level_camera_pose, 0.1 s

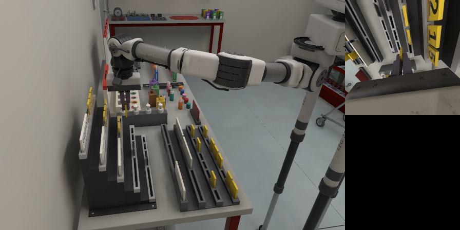R -157 472 838, 0 100 2, -99 1 -17, 5. Base. Camera 656, 1 52 86, 100 -3 0
R461618459500600502401501483005 B500500500

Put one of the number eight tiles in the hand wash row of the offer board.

R454621459499600501401500483000
